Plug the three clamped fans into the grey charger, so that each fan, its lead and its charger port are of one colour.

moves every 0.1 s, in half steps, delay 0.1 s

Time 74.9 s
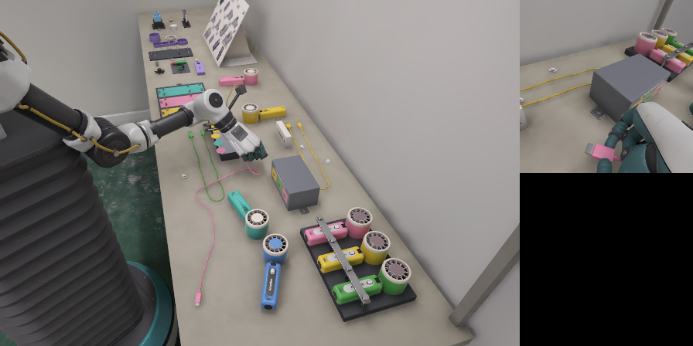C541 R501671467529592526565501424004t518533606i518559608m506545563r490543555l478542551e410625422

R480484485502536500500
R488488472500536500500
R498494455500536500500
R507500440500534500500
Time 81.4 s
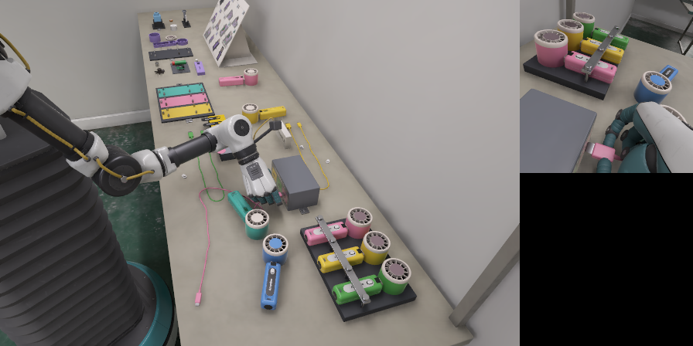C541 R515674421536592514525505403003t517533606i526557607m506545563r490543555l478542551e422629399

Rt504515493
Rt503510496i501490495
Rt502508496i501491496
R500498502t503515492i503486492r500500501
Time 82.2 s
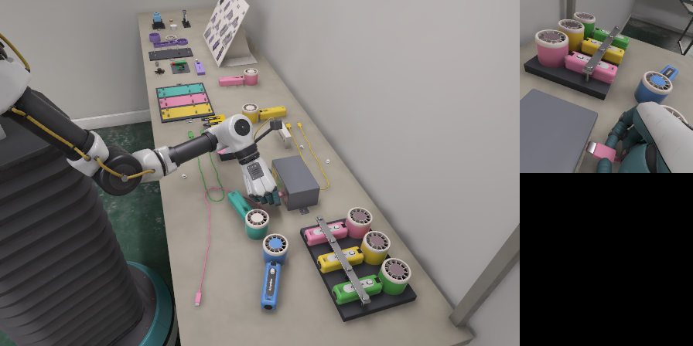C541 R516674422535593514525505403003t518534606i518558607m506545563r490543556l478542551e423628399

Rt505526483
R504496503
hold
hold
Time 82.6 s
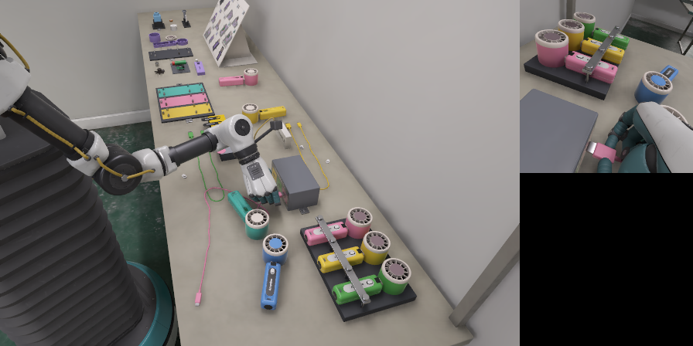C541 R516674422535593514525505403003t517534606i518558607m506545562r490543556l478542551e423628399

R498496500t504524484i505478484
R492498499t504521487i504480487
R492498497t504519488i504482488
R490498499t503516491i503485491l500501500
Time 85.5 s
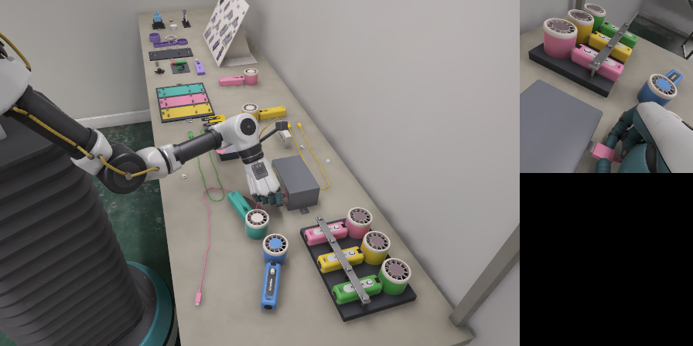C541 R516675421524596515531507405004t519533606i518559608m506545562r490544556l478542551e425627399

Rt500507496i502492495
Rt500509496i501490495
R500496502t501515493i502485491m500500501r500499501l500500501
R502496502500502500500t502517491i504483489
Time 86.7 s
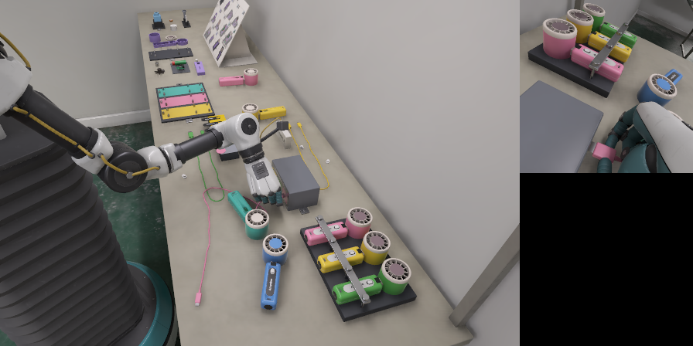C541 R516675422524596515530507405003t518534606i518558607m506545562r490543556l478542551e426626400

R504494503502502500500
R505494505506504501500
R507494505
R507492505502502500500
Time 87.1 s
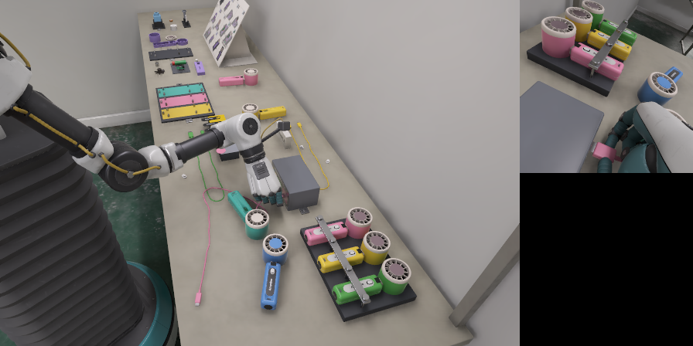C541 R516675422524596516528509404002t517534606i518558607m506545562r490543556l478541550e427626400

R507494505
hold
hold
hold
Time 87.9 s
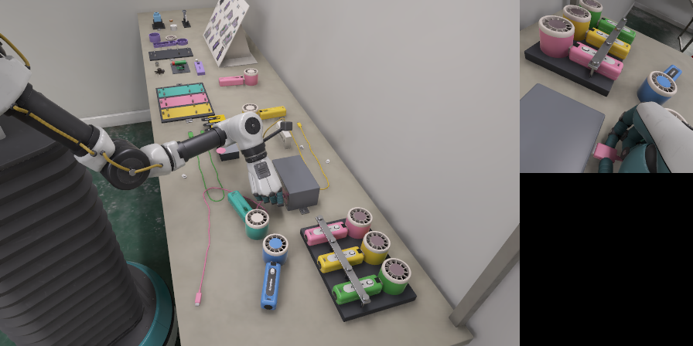C541 R517674422523596516526510404002t516535606i518559607m506545562r490543556l478541550e428625401

R511494510
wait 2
R511492510
R510492512500502500500
R510492512500504500500
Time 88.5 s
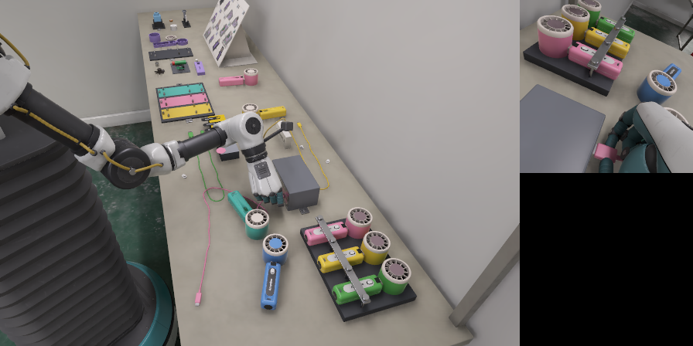C541 R517674422524596516524510404002t516535606i518559607m506545562r490543556l478541550e428625401

hold
R510494512502500498500
hold
hold
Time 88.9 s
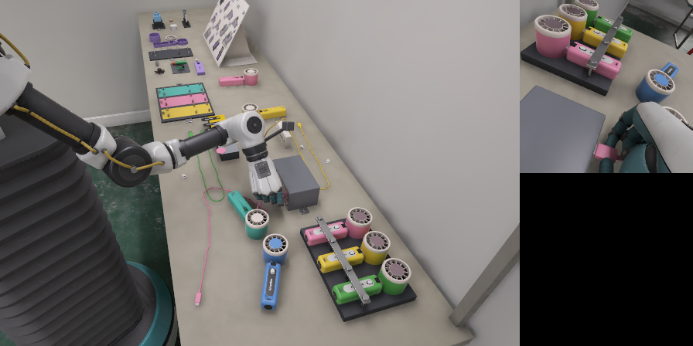C541 R517674422524596516522511403002t516535606i518559607m506545562r490543556l478541550e429624402

R512492512500500498500
R514492512
R516494512
R518492513502500498500
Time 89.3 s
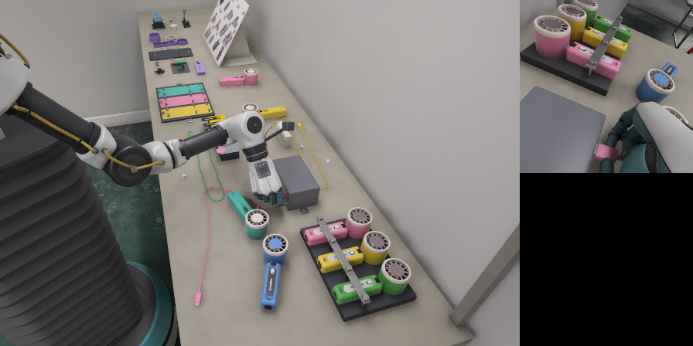C541 R517675422524596515522510403002t515535606i518559607m506545562r490543556l478541550e429624402

hold
R514492512
hold
hold
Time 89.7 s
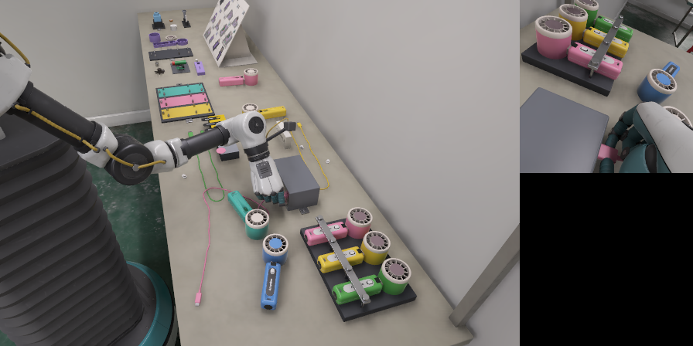C541 R518675423525596516521511403002t515535606i518559607m506545562r490543556l478541550e429623403

R503494507
R496496501
R496496501
Rt503520488i504481487
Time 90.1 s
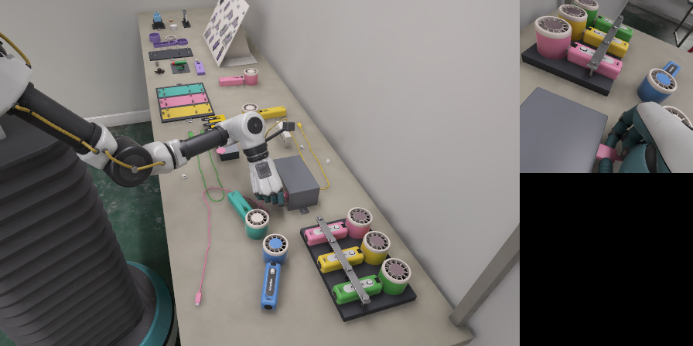C541 R518675422525595516522511403002t517535606i518558607m506545562r490543556l478541550e429624402

Rt501507497i502492497
R500496502t500499500i500501500
R500494502t500497501i499502500
R500492502t500495500i499504499
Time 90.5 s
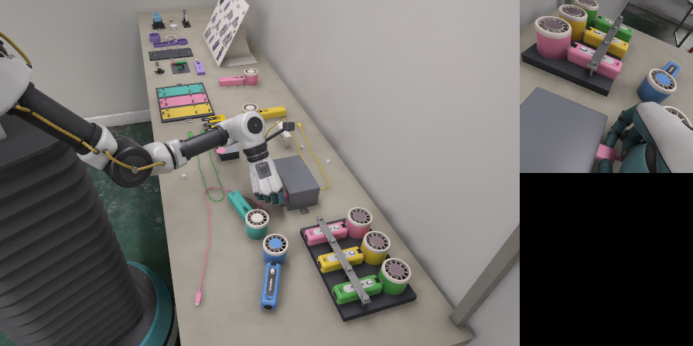C541 R518675422525595516522511403005t516533607i518561608m506545562r490543556l478541550e429624402

R498484502
R494474501t500498499
R484462496
R475456492t501500500i500501501m500499505r500499504l501498502
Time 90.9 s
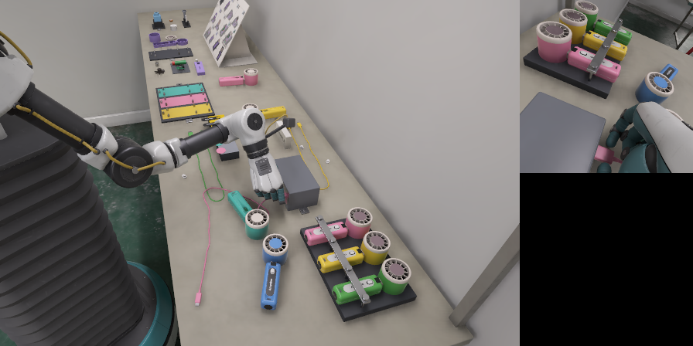C541 R517670422525595516522511403010t516529606i518563607m506545562r490543556l478541550e428625401

R473456492m500498507l500498505
R475464494m500499508r500498507l500499504
R484478498m500500506r500499504l500499506
R492492499m500500505
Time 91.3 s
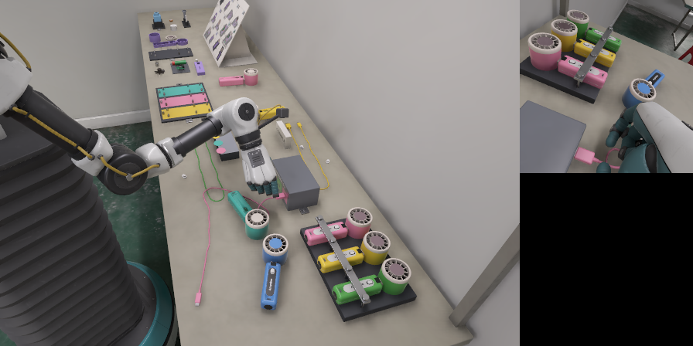C541 R513663421525595517522511403010t517529607i518564608m506544571r490541562l478540555e426627398

Rr500500502l501500504
Rr500500502l501500502
Rr500500502
R498492500498498500500t499490500i498512499r500500502
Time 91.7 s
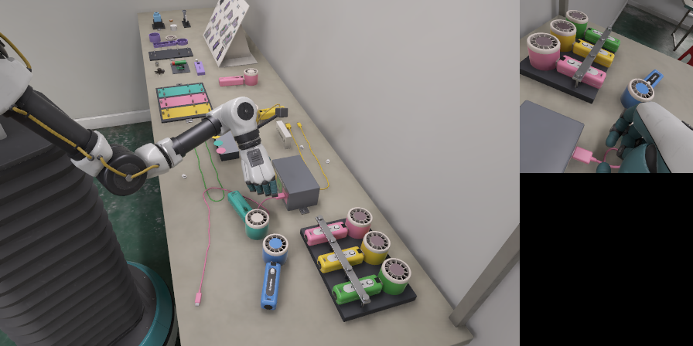C541 R513664421525595516522511403010t517529607i518564608m506543574r490541564l479539559e426627398

R496486497498492502500t498483508i497522511
R493476495497484504500t498480515i497522517
R489466490495474503500t500483516
R488458488493466503500t500489510i500506506
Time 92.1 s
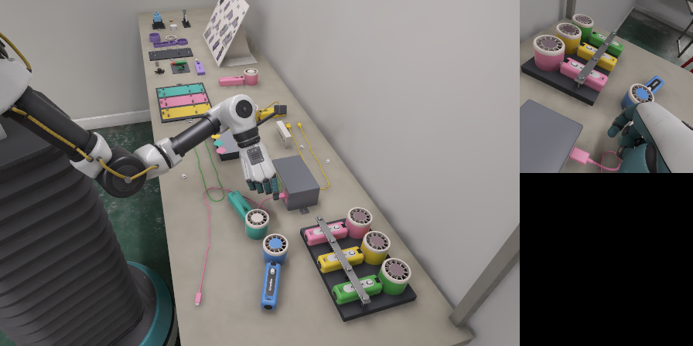C541 R512660420521596517532509406043t515508621i515589624m506543574r490541566l479539560e425628395

R486454488491462505500
R486454488491462505500t500498501
R484458486491462505500
R479466481491462505500t499499500
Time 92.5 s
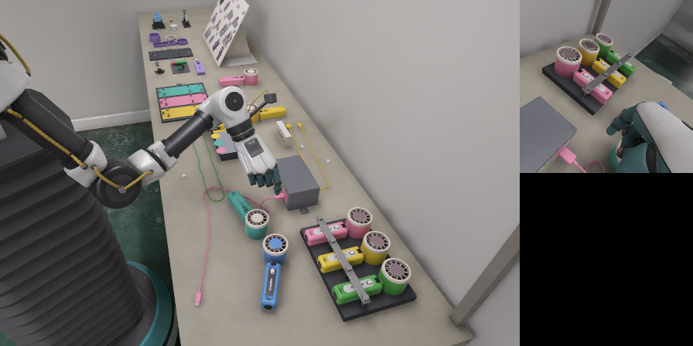C541 R508650417512598515559505420049t516503625i515590625m506543574r490541566l479539560e424629388

R475474478492462503500
R472482474492462503500
R470486473492464503500
R471490476494470501500
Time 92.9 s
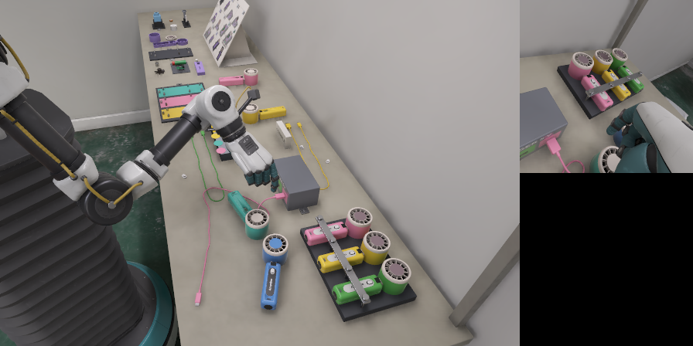C541 R502647411507599512578502438049t515502625i515590625m506543574r490541566l479539560e422630375

R478492485496478501500
R487494492498488502500
R494496499498496500500
hold
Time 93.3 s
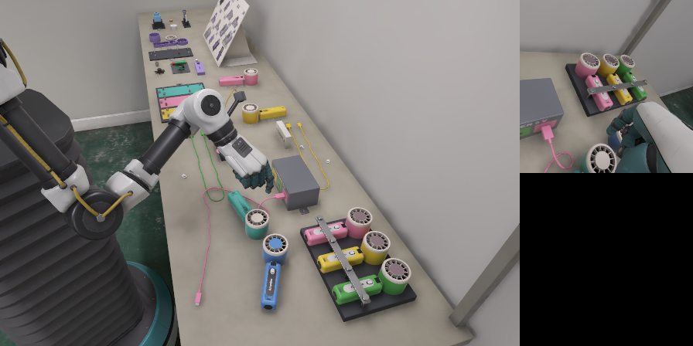C541 R500647409506599511583501444049t515502625i515590625m506543574r490541566l479539560e420630369

hold
hold
hold
B498496500
B494490500
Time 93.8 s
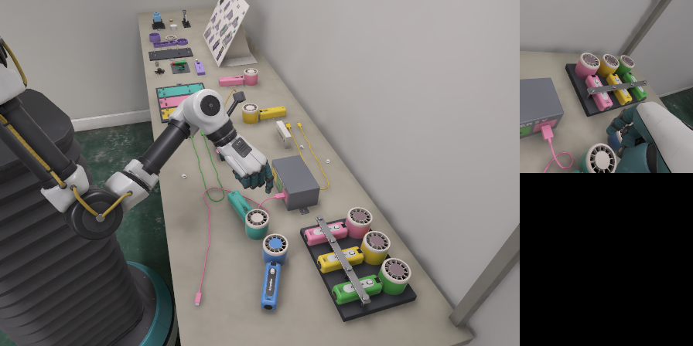C541 R500647409506599510583501444049t515502625i515590625m506543574r490541566l479539560e420630369

B489482500
B486476501
B483470501
B481467501
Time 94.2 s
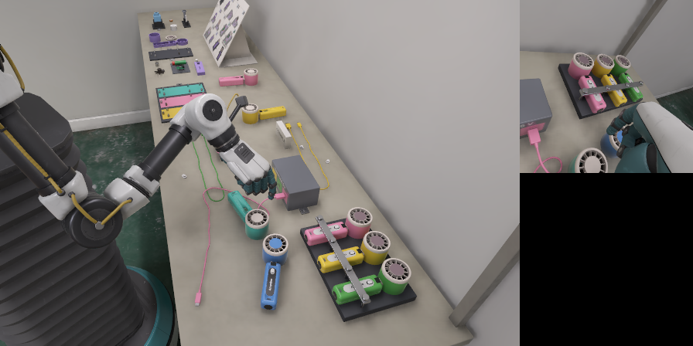C541 R503647400506599510583501444049t515502625i515590625m506543574r490541566l479539560e424630357

B480465501
B481467501
B481469500
B483472500
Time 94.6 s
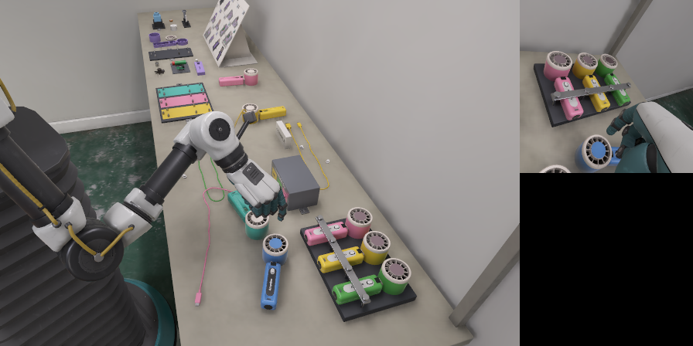C541 R508647384506599510583501444049t515502625i515590625m506543574r490541566l479539560e428630342

B486476500
B490483501
B494490500
hold
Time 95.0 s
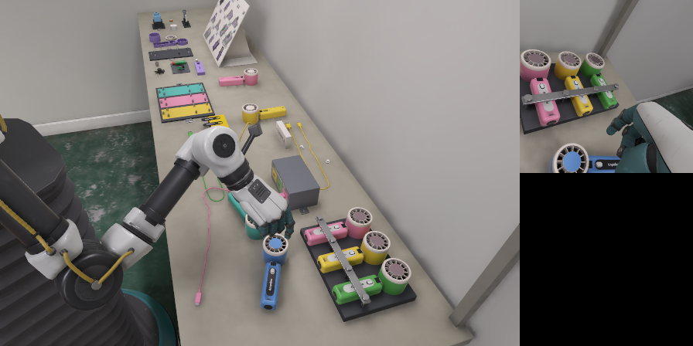C541 R510647373506599511583501444049t515502625i515590625m506543574r490541566l479539560e430630334

hold
hold
hold
hold
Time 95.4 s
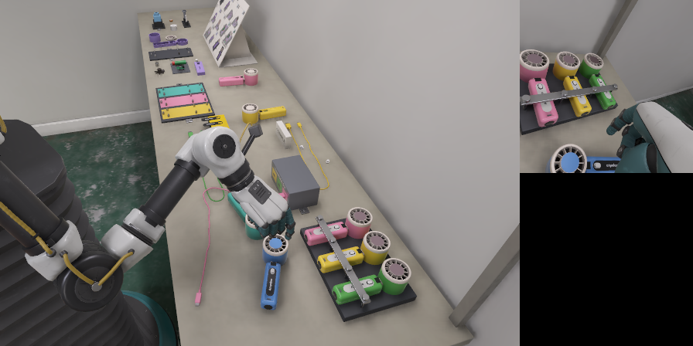C541 R510647374506599510583501444049t515502625i515590625m506543574r490541566l479539560e430630333

R501498496
hold
hold
hold
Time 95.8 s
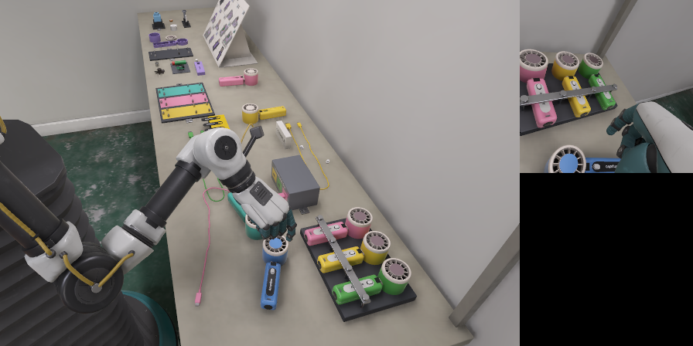C541 R510647373506599510583501444049t515502625i515590625m506543574r490541566l479539560e431630333

R499496504498496500500
R502498502498490500500
R502498502498488500500
R501496504498488500500
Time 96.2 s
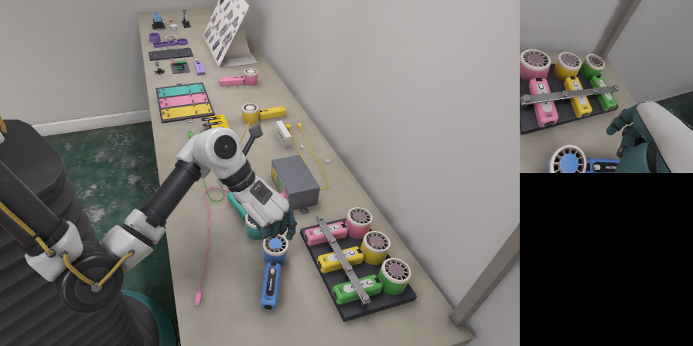C541 R511647374505599510585500448049t515502625i515590625m506543574r490541566l479539560e431629332

R499496504
R498496502498498500500
hold
hold
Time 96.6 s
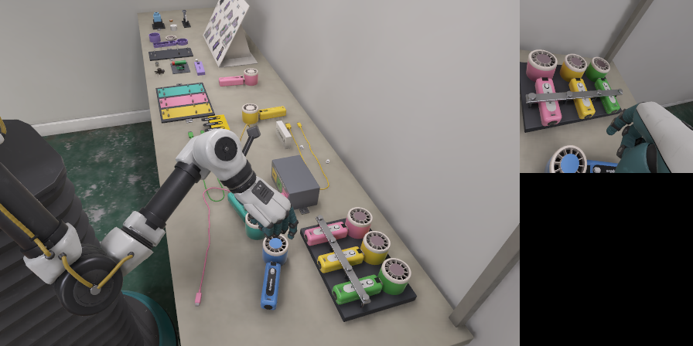C541 R511647374505600508587500451049t515502625i515590625m506543574r490541566l479539560e431629332

hold
R499506504
R501516508
R504532515
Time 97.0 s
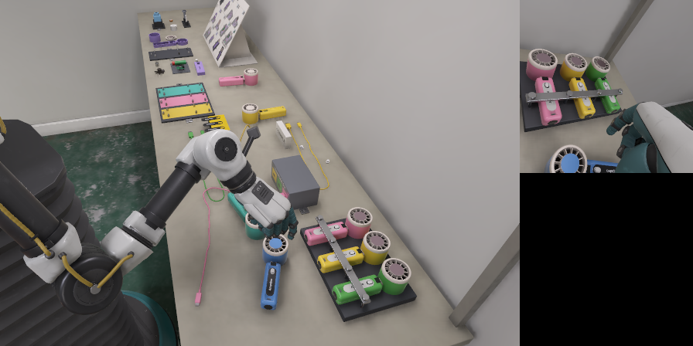C541 R511649374505600508587500451049t515502625i515590625m506543574r490541566l479539560e430630333

R508546517
R509556520
R509558520
R504550513
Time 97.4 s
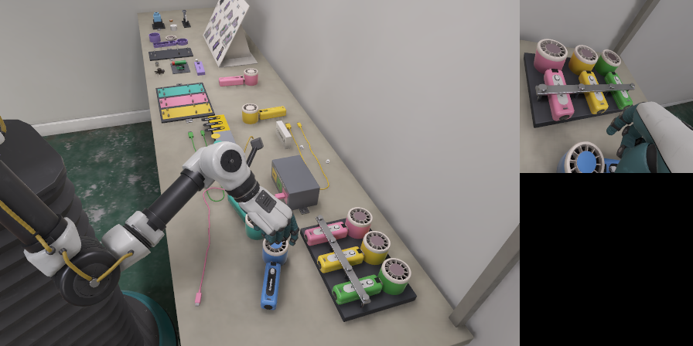C541 R513661379505600508587500451049t515502625i515590625m506543574r490541566l479539560e427632339

R499540506
R498532502
R498528500
R498520500
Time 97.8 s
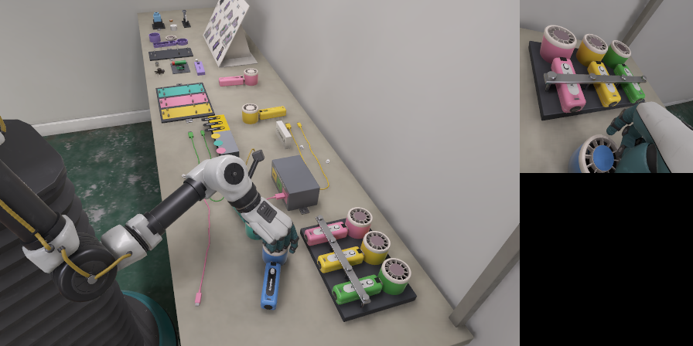C541 R514668379505600508587500451049t515502625i515590625m506543574r490541566l479539560e424633340

R498512500t501501499i500497496
R498504502t501507494i501488483
R498502502t501512485i501489483
R498502502t501511489i500496496
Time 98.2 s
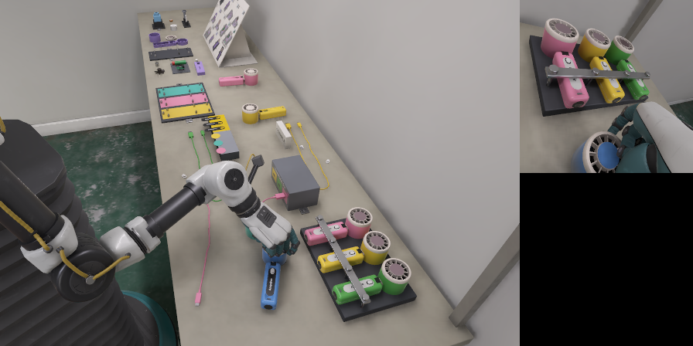C541 R513670379505600508587500451038t516508619i516580612m506543574r490541566l479539560e424633340

Rt500507500i500500507m500500499r500500499l500500499
R498498500t500506507i501491508m500500497r500500497l500500497
Rt500507506i502485502l501500497
Rt500510502m500500497r500500497
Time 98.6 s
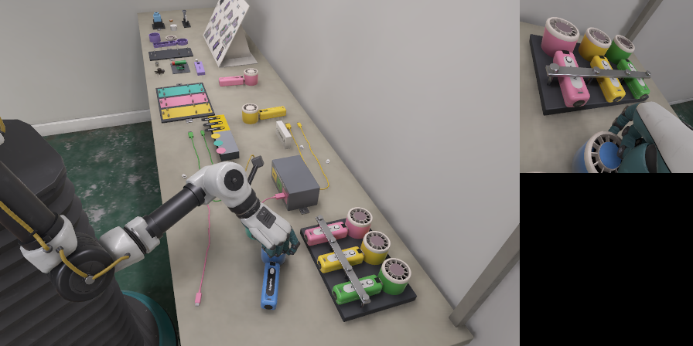C541 R513670379505600508587499451037t516510620i515581619m506543571r490541563l479539557e424633340

Rt500513496i501488495m500500497r500500497l501501497
Rm500500497
R496498497m500500497r500500497
R491494491m500500497r500501497l500500498
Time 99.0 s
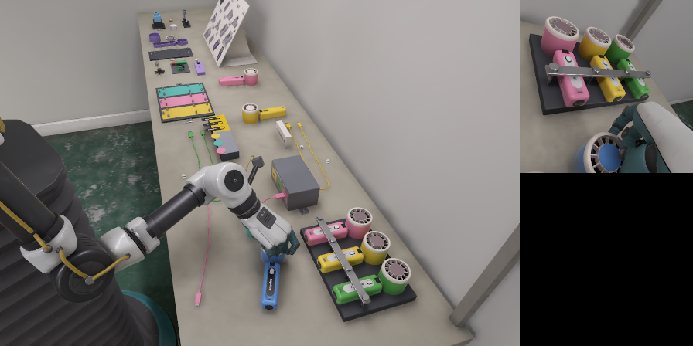C541 R513671378505600508587500451035t516512619i515582616m506544568r490541560l479540554e424634340

R485492482t500510498m500500497l500500498
R478494472
R476496468m500500497r499501498l500501498
R482498473
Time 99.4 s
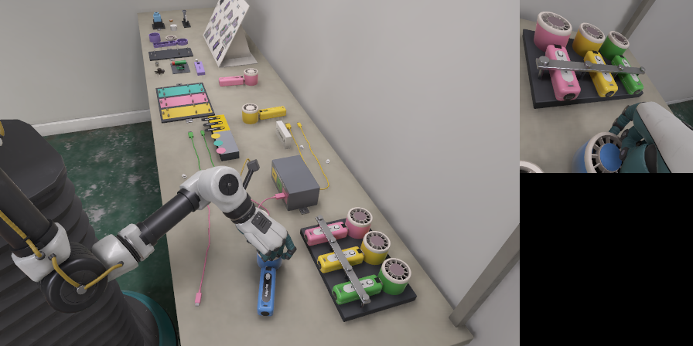C541 R510670373505600508587500451037t515510618i515580616m507544565r490541558l479540552e421633333

R488498484
Rt501513499m500501499r500501499l500501499
hold
hold
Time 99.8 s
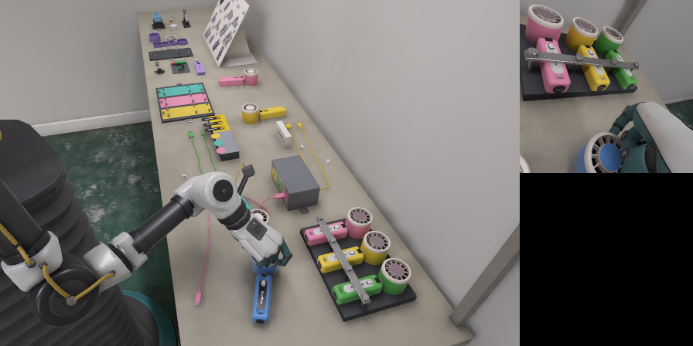C541 R508671371505600508587500451037t515510618i515580616m506544563r490543556l478542551e420633330

hold
Rt501509499i501491498
Rt500503500i500497500
Rt500499502i500501502
Rt500498505i500503506
R498498502t499496507i500504509
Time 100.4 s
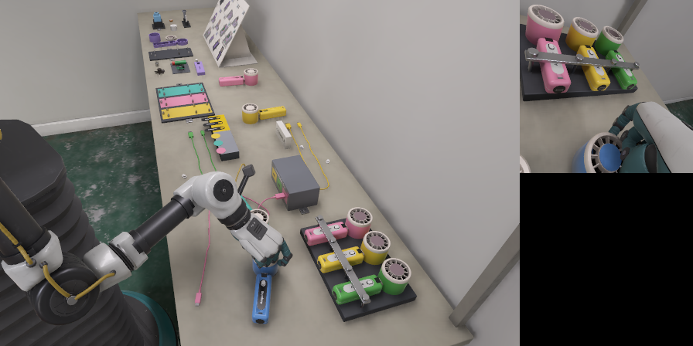C541 R508671371505600508587500451040t515508620i515583618m506545563r490543556l478542551e420633330

Rt499495505i500505508m500499505r500500503l500499504
Rt500497502i500505504m500498507r500499504l500499503
Rt502498500i500504501m500499509r500498507l501498506
Rm500500506r500499504l500500503
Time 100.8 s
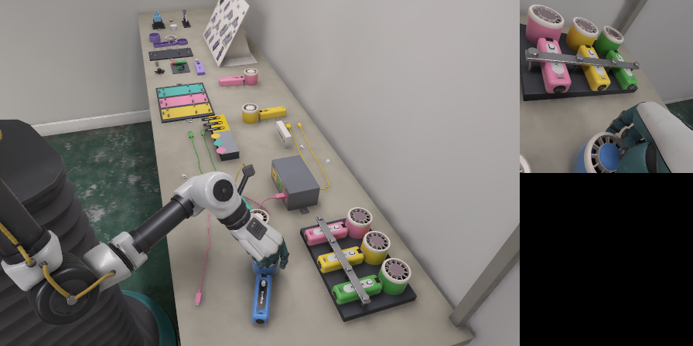C541 R508671371505600508587500451047t515504625i515589626m507543569r490541560l478540554e420633330

R498494500t500499499m500501504r500501504l500500503
R500492500i500501499m500501502r500500502l500500502
R500484502m500500502r500500502
R498476502
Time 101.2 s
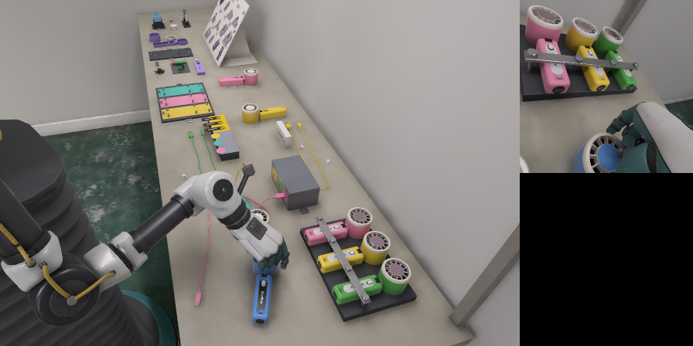C541 R508669371505600508587500451049t515503624i515591625m506543574r490541564l478540558e421633329

R498460502r500499501l501500501
R498448502r500499501
R500440502
R500442502r500500501l500499501
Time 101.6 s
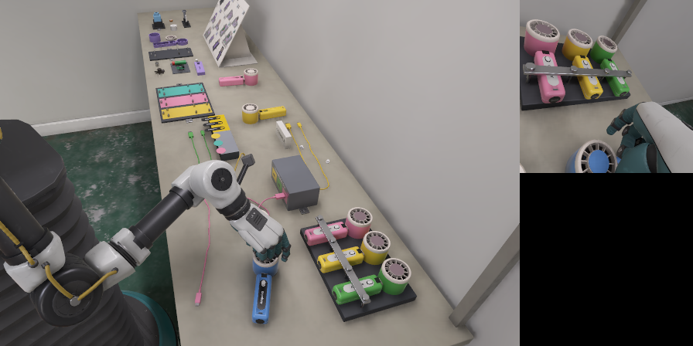C541 R508659371505600508587500451049t515503624i515591625m506543574r490540565l479540559e424631328

R498462502
hold
hold
hold
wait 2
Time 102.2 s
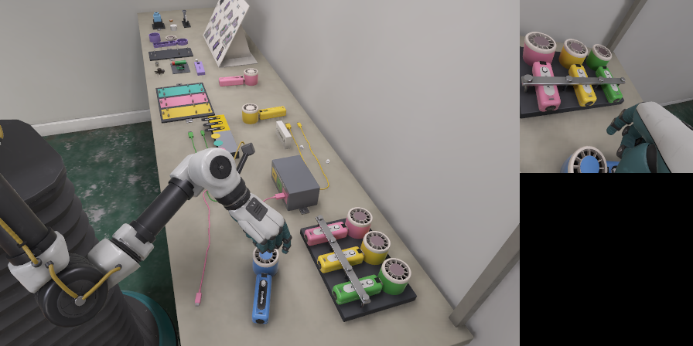C541 R508656371505600508587500451049t515503624i515591625m506543574r490540566l478539560e425631328

R500498502
hold
hold
R500496502
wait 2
R488484496496490501500t501504497i500492491
R475472490491480503500t501510489i501487482
R459476480487474504500t501512483
